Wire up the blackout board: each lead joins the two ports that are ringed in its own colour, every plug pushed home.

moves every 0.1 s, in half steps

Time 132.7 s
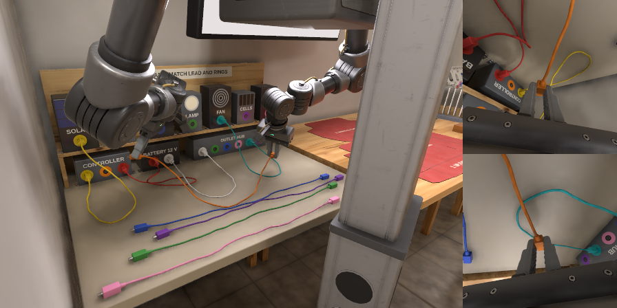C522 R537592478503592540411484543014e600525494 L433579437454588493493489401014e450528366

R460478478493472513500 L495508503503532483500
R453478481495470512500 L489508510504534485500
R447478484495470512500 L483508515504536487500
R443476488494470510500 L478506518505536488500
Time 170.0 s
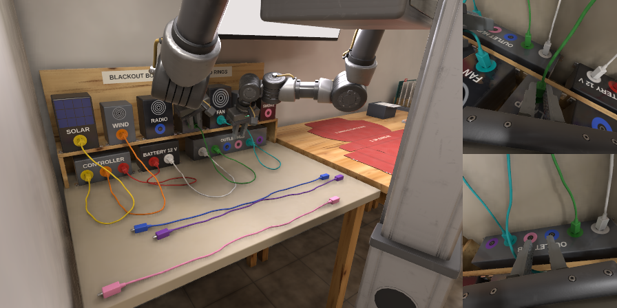C522 R507587510485591539416509447025e590536472 L468572495497581558420534450014e477517389

L505498493
L517498476
L527498460
R504494494501500502500 L534496452
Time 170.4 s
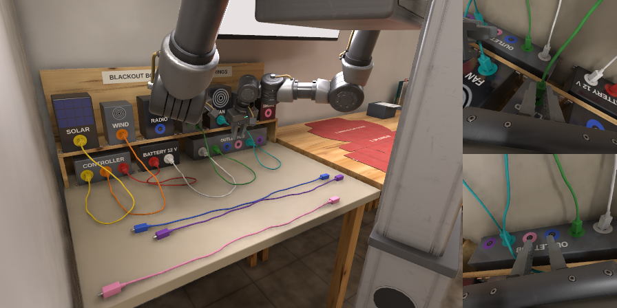C522 R507588512486591538416509447025e590536472 L471572490496580560421534449014e477523382

L529496459
R500500500 L512500479
hold
L499504503e494496501
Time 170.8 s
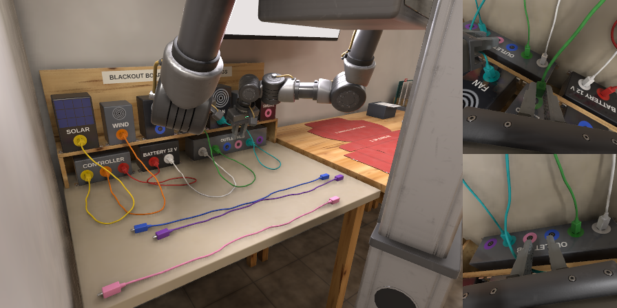C522 R507588512485591538416509447025e590536472 L473572486496580560421534449014e479527377

hold
hold
hold
hold
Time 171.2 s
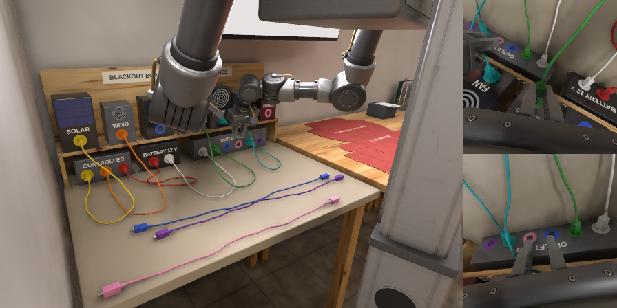C522 R507587511485591539416509447025e590536472 L474572486496580560421534449014e478526377

hold
L491500513
L487498522
L484498526
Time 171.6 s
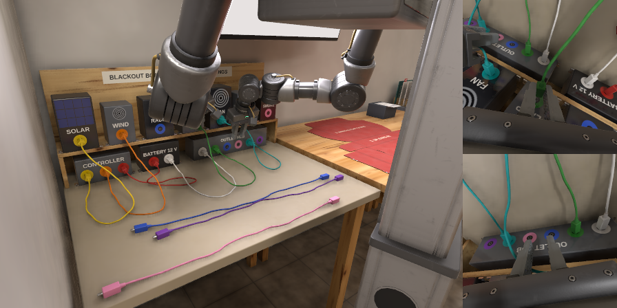C522 R507588511485591539416509447025e590536472 L472572489496580560421534449014e478524380

L485500523
L487500520
L490500516
L489500514
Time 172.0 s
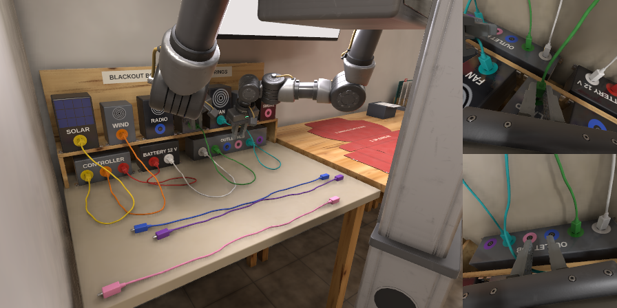C522 R507588511485591539416509447025e590536472 L470572493496580560421534449014e477521384

L487498518
L487498520
L487498522
L486498525
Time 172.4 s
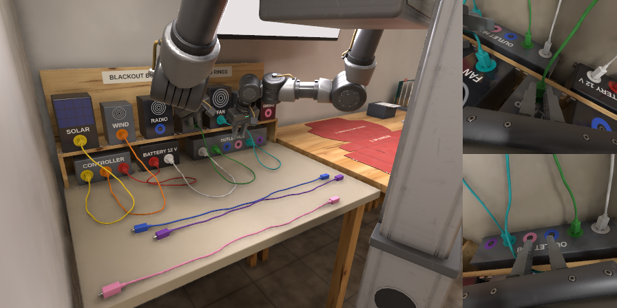C522 R507587511485591539416509447025e590536472 L468572495497581559421534449014e477518388

L483498529
R498504505
hold
L483498529
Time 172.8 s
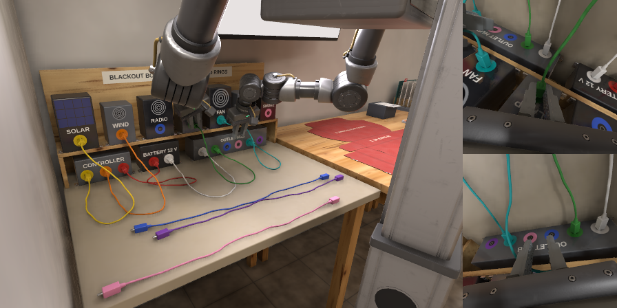C522 R507587511485591539416509447025e590536472 L468572495497581558420534450014e476517389

hold
hold
L490498516
L498498505
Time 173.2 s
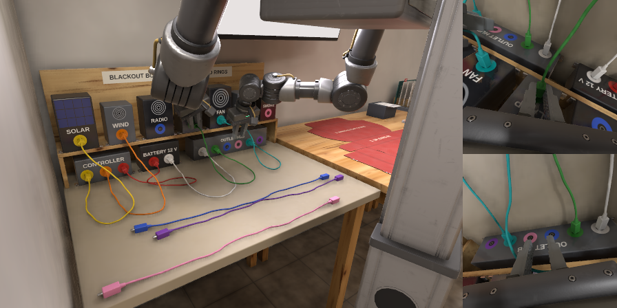C522 R507587511485591539416509447025e590536472 L468572495497581559421534449014e476517389

L499498503
L500498504505498502511
L500498504503498501500
hold
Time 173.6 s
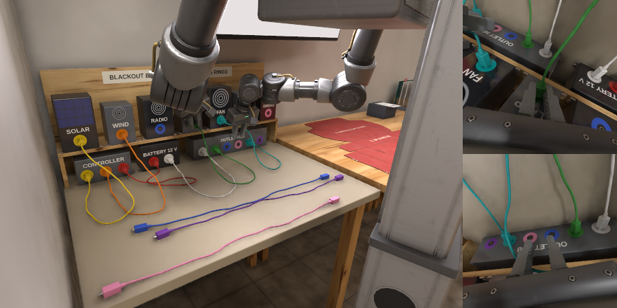C522 R507587511485591539416509447025e590536472 L468572495496580560421534449022e477519387

hold
hold
hold
hold
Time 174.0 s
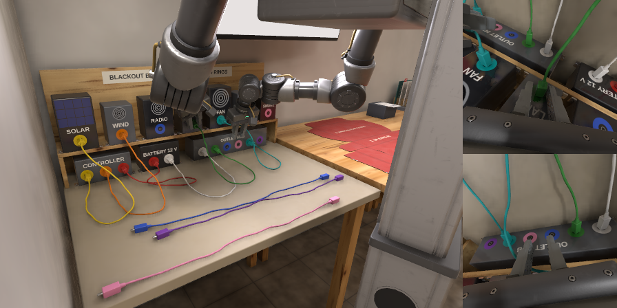C522 R507588512485591539416509447025e590536472 L468572495496580560421534449025e477519387

hold
hold
L498500501
hold
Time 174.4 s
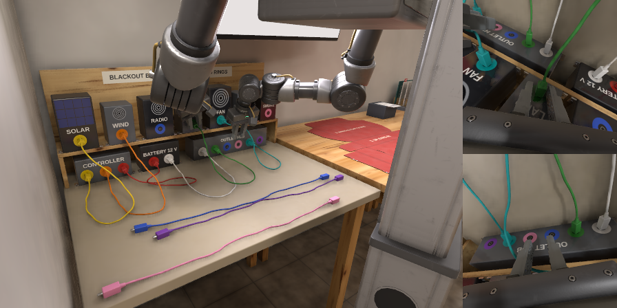C522 R507588512485591538416509447025e590536472 L468572495496580560421534449025e477519387

hold
L497500499
L498500501
hold
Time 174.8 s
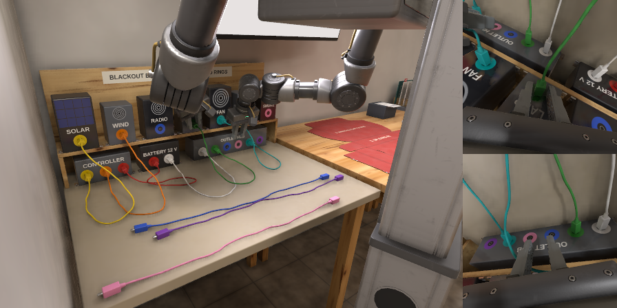C522 R507588511485591539416509447025e590536472 L468572495496580560421534449025e477519387

hold
hold
R504488491 L504492489
R511474481 L505482479
R519458470 L509472464
